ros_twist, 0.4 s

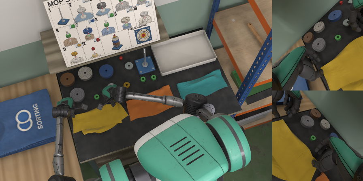R 507 94 62, -13 2 -99, 96 24 -12, 26, tips 15 26 124, 21 68 125, 4 67 125, -12 68 121, -28 70 109. L 531 283 62, -14 0 -99, -97 21 14, 26, tips 15 -26 124, 21 -67 125, 4 -67 125, -13 -68 122, -28 -70 109. Base. Camera -193 180 1709, 39 -13 -91, -39 -92 -4

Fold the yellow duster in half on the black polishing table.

right_twist: {linear: {x: -0.046, y: 0.003, z: 0.019}, angular: {x: -0.02, y: -0.13, z: 0.00}}
right_gripper: {position: 0.027}
right_thumb: {thumb_x: 0.000, thumb_y: 0.000, thumb_z: 0.000}
right_index: {index_x: 0.000, index_y: 0.000, index_z: 0.000}
right_middle: {middle_x: 0.000, middle_y: 0.000, middle_z: 0.000}
right_ring: {ring_x: 0.000, ring_y: 0.000, ring_z: 0.000}
right_little: {little_x: 0.000, little_y: 0.000, little_z: 0.000}
left_twist: {linear: {x: -0.045, y: 0.006, z: 0.022}, angular: {x: 0.00, y: -0.14, z: 0.00}}
left_gripper: {position: 0.026}
left_thumb: {thumb_x: 0.000, thumb_y: 0.000, thumb_z: 0.000}
left_index: {index_x: 0.000, index_y: 0.000, index_z: 0.000}
left_middle: {middle_x: 0.000, middle_y: 0.000, middle_z: 0.000}
left_ring: {ring_x: 0.000, ring_y: 0.000, ring_z: 0.000}
left_little: {little_x: 0.000, little_y: 0.000, little_z: 0.000}
cmd_vel: {linear: {x: 0.000, y: 0.000}, angular: {z: 0.000}}
